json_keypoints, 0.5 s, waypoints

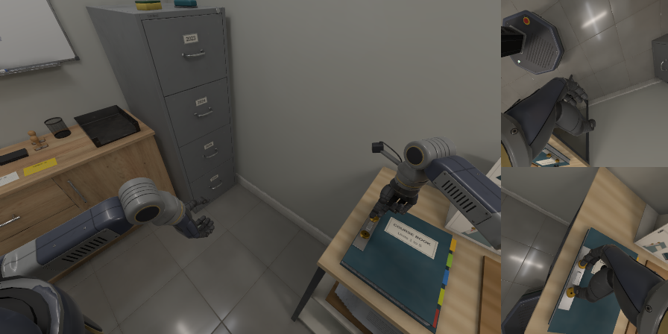R 547 -291 85, -36 35 -86, 62 -59 -51, 45, tips 15 17 124, 24 77 126, 6 77 125, -10 40 66, -22 39 60. L 446 217 101, 83 -34 -43, 43 -9 90, 47, tips 15 -16 124, 21 -78 125, 4 -78 125, -13 -78 122, -28 -80 109. Base. Camera 116 16 596, 73 14 -66, 19 -98 0
{"right": {"points": [590.4, -333.3, 187.9, 526.6, -271.7, 100.9, 566.9, -310.1, 68.1], "thumb": [14.6, 17.2, 124.2], "index": [23.6, 77.0, 125.8], "middle": [6.2, 76.6, 125.4], "ring": [-9.9, 40.2, 65.7], "little": [-21.7, 39.4, 59.5]}, "left": {"points": [345.8, 257.9, 153.2, 460.3, 213.9, 131.5, 431.7, 220.0, 71.4], "thumb": [15.1, -16.0, 124.4], "index": [21.1, -78.1, 125.4], "middle": [4.1, -77.9, 125.5], "ring": [-12.6, -78.2, 121.8], "little": [-27.7, -80.2, 109.0]}, "base": [0.0, 0.0, 0.000]}

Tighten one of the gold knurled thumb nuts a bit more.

{"right": {"points": [596.7, -293.9, 188.8, 514.4, -324.2, 100.8, 567.0, -304.5, 68.6], "thumb": [14.7, 17.8, 124.3], "index": [23.8, 77.2, 125.0], "middle": [6.3, 77.3, 125.3], "ring": [-10.0, 41.1, 64.5], "little": [-21.5, 39.4, 59.3]}, "left": {"points": [345.7, 258.1, 153.3, 460.1, 214.1, 131.6, 431.6, 220.1, 71.5], "thumb": [15.3, -16.5, 124.4], "index": [21.2, -78.3, 125.4], "middle": [4.2, -77.4, 125.7], "ring": [-12.6, -78.0, 121.7], "little": [-27.8, -80.7, 109.0]}, "base": [0.2, 0.5, 0.000]}
